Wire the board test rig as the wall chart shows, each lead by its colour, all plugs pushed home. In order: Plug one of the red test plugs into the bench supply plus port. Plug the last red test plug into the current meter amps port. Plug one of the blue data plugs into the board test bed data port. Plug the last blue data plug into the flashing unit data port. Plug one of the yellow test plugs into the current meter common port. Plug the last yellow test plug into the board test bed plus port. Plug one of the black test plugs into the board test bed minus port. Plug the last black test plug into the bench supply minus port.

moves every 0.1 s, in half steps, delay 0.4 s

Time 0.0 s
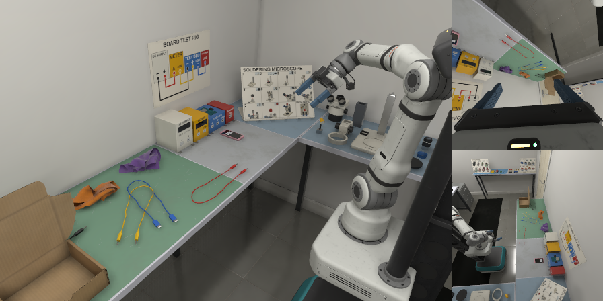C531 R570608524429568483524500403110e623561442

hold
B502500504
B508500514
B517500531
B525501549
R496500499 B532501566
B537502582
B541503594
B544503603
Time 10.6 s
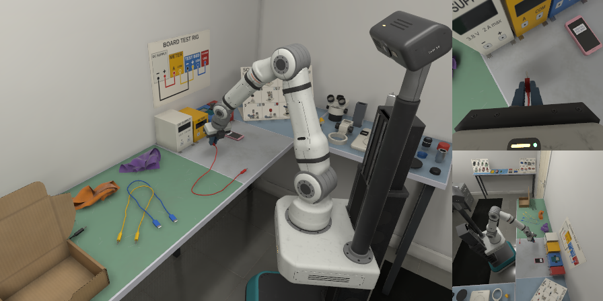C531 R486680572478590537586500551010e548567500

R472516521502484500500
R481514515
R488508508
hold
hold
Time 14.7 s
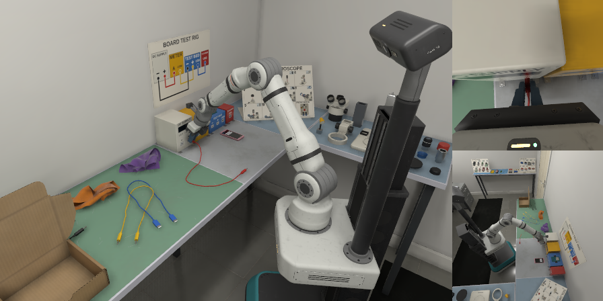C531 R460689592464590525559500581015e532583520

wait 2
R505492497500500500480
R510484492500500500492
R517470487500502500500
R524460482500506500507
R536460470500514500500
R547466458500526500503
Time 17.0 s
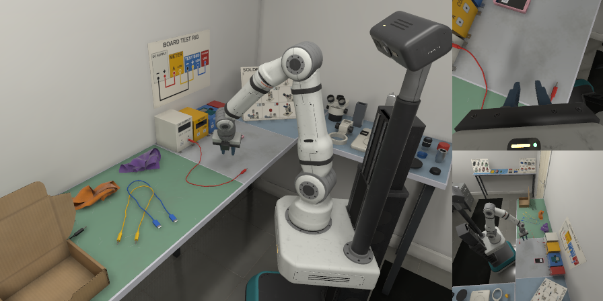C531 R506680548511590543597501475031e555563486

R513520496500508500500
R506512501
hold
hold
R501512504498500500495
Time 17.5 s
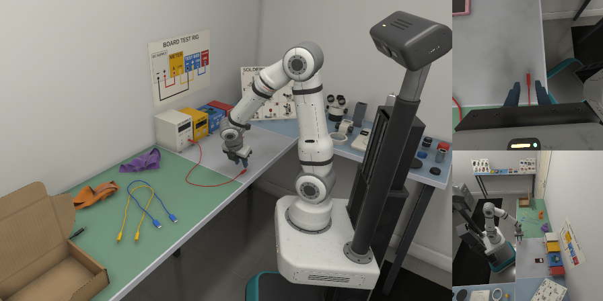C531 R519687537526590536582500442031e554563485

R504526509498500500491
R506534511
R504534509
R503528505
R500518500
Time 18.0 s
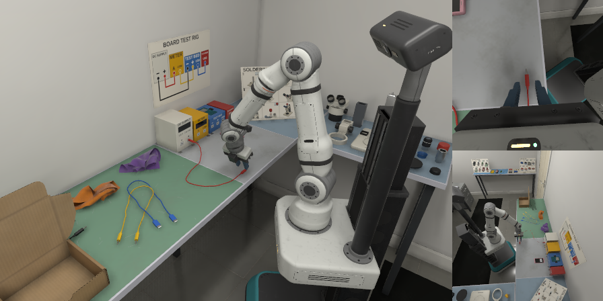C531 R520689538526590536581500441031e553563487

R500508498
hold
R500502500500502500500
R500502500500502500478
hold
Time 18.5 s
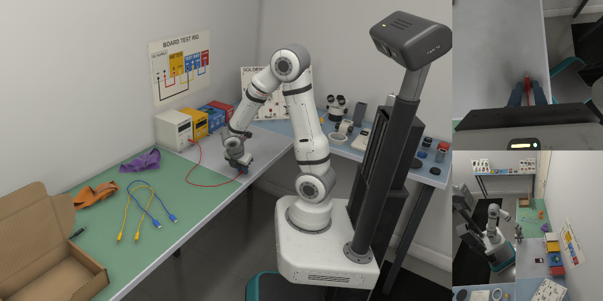C531 R521697540526590535581500441022e547566491

hold
hold
hold
hold
hold
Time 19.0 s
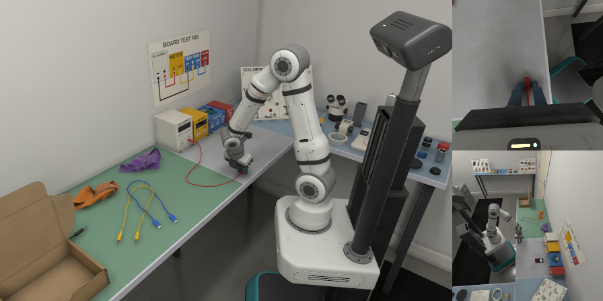C531 R521697539526590535580500441016e546566491

hold
R500494502
R499484504500498500500
R494468511500490500500
R488454522500480500500
R477446538500466500500
R468446551500454500500
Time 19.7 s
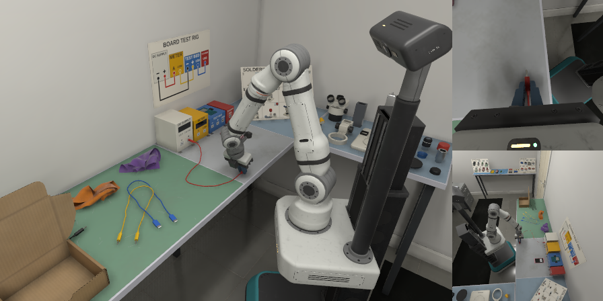C531 R521696540526590535581500441010e547566491

R460456564502446500500
R456468573502440500500
R451482578500438500500
R448492580500438500500
R448498580502438500500
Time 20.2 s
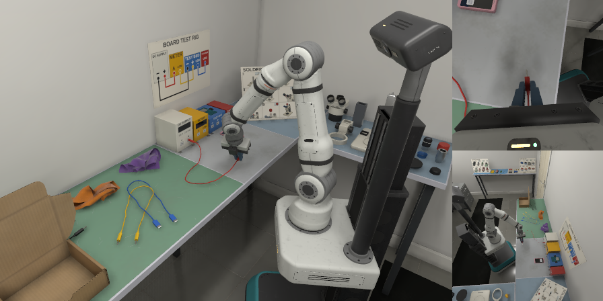C531 R516685547517590540592500462010e555563487

R449498578502440502500
R454498573502446502500
R459500566502450500500
R460502562500450498500
R460502562500450500500
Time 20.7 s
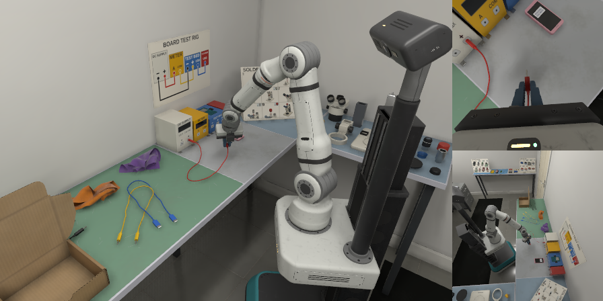C531 R503681568493590543599499517010e554564494

R458504563500452500500
R458512561502456500500
R455522555502462500500
R461528544500474500500
R467528533500486500500
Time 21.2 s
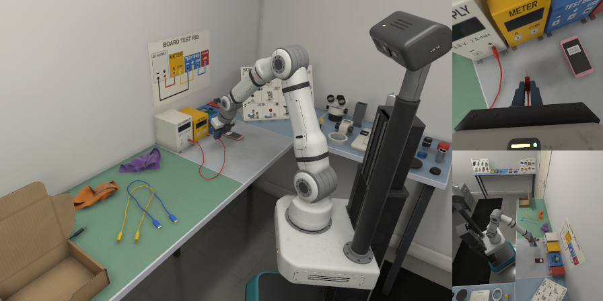C531 R491681585474590534580500560010e550570507

R476522520
R486516510
R493508503
R498502502
hold
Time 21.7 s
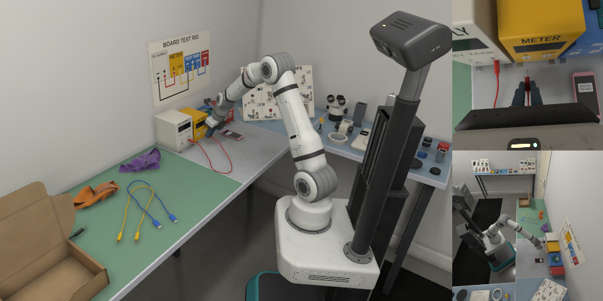C531 R480686599465590525559500581010e543579521

hold
R497500504
R493502507
R488504512
R485504514
R485500514
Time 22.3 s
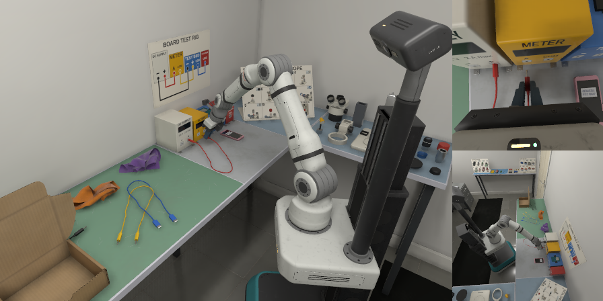C531 R478689600465590525559500581010e541581523

R488498512
R490500508
R493500505
hold
hold
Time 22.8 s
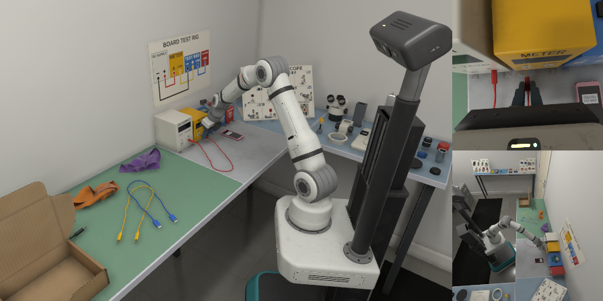C531 R475689603465590525559500581010e539583526

hold
R495500505
R490500508
R486500510
R484500511
R484502511
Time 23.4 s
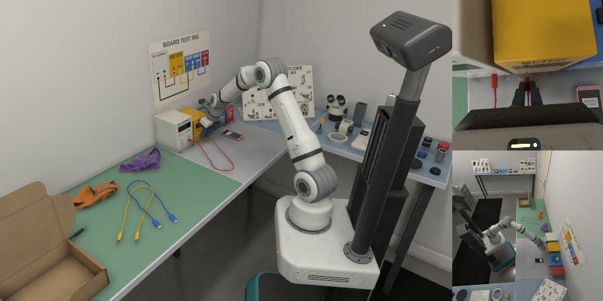C531 R474689604465590525559500581010e538584526

R481502513
R486502510
hold
hold
R495502503
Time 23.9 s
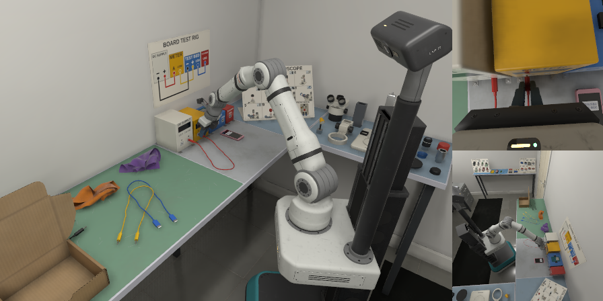C531 R472689606466591525559500581010e537586528

R502502498
R503502496
hold
hold
R502500498500498500517
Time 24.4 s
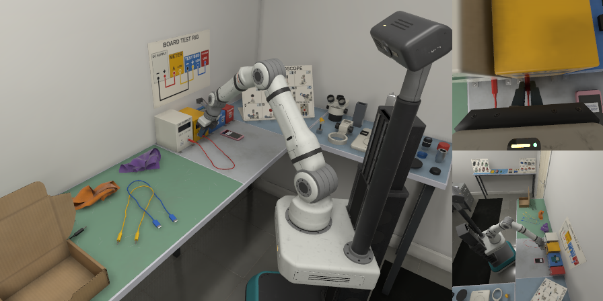C531 R471689606466590525559500581010e537586528

R500500500
R500500500498500500500
hold
hold
hold
hold
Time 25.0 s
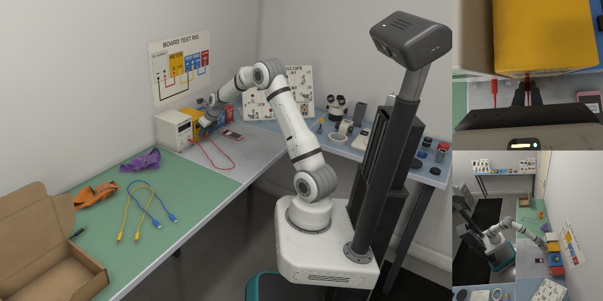C531 R471689606465590526559500581015e537586527

hold
R505492495500500500481
R510484490500500500495
R515470485502498500500
R516460479500494500508
R514458460500484500500
R505466442500472500505
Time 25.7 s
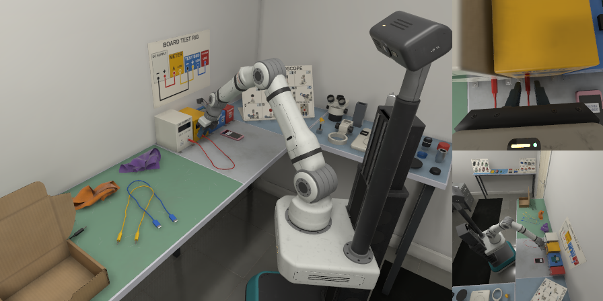C531 R472689606465590525559500581027e537585527

R492480421500458500500
R483492407500448500500
R478500398498440500500
R477502394498436500500
R475502394500436500500
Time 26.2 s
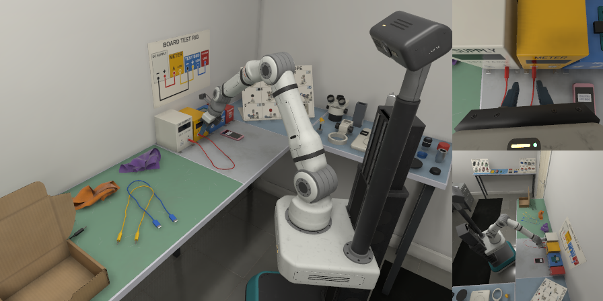C531 R475681598463590523552500586036e543578520

R476500392500436500500
R478500392498436500500
R480502392498436500500
R479502394498436500500
R479502394498436500500
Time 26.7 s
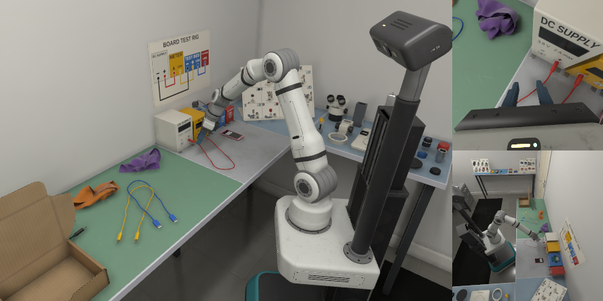C531 R470679570456590499497500600036e544573512

R481502395498436500500
R483502395500436500500
R483502395500438500500
R483502395498438500500
R483502397498436500500
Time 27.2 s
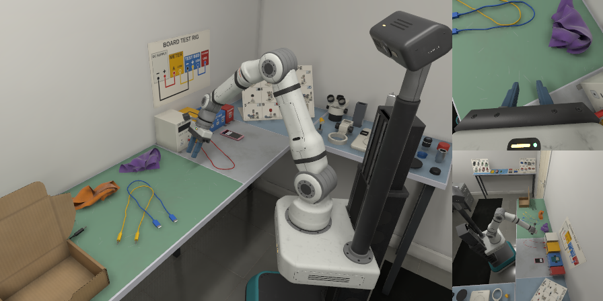C531 R464680541465590474441500581036e540572505

R482502399498436500500
R482500399498436500500
R484500399498438500500
R484502399500438502500
R486506402500438502500
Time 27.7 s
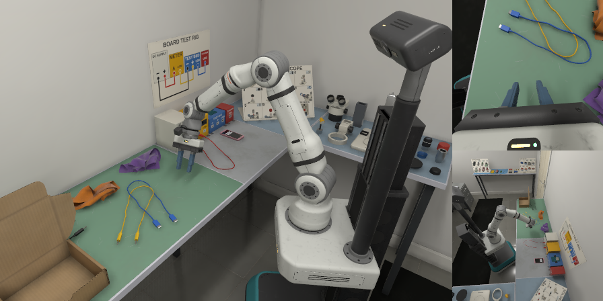C531 R460680515483590460408500540036e533573498

R487512408498440500500
R487518416498446500500
R493524431498460500500
R499528449500472500500
R501526472500484500500
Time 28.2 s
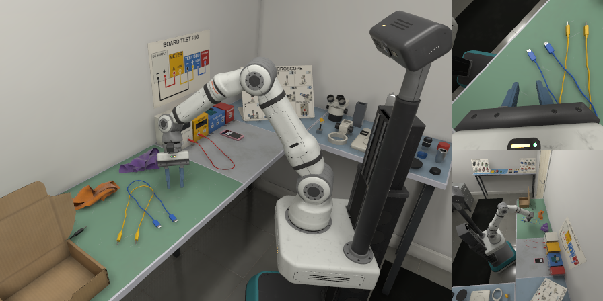C531 R456681488508590457402500482036e523576488

R500518488
R503508496
hold
R500500500
hold
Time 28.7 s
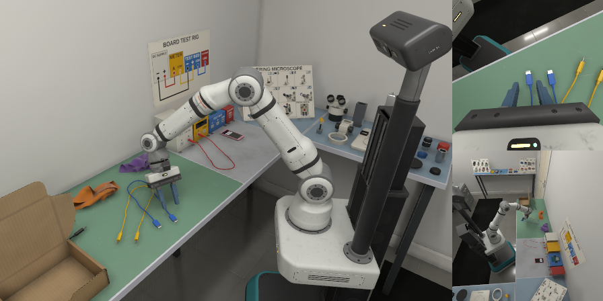C531 R454687470525590463416500445036e514581481

R500502500500500500495
R503512494500496500500
R504524491500494500491
R504534489500494500500
R504534491500496500500
R503528494
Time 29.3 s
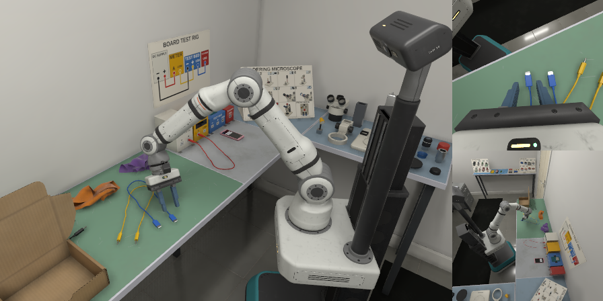C531 R454689469525590463417500444036e514581481

R500518498
hold
R500504500
R500504500500498500473
hold
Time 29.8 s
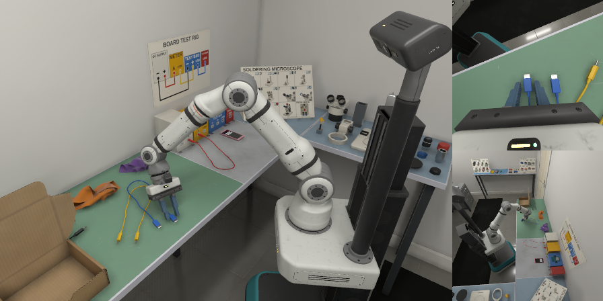C531 R455697467527589464419500441027e510584480

R500504500500500500500
hold
hold
hold
hold
hold
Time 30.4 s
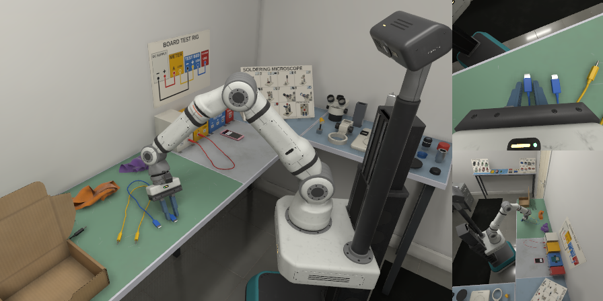C531 R455697467527589464419500441018e510585480

R498496500
R500484502500502500500
R505462515500510500500
R511446530500520500500
R518440556500534500500
R526444578500544500500
R532458598500552500500
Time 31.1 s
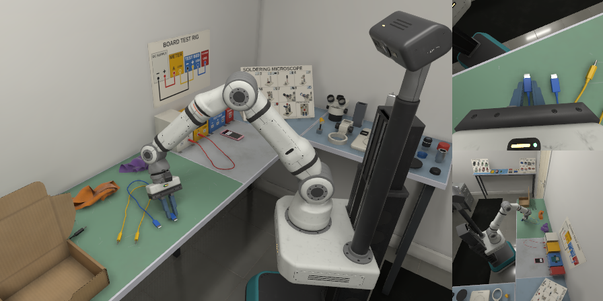C531 R455696467527589464419500441016e510584480

R537474609500556500500
R537488617500558498500
R540496622500558498500
R540500623502558500500
R540502623502558500500
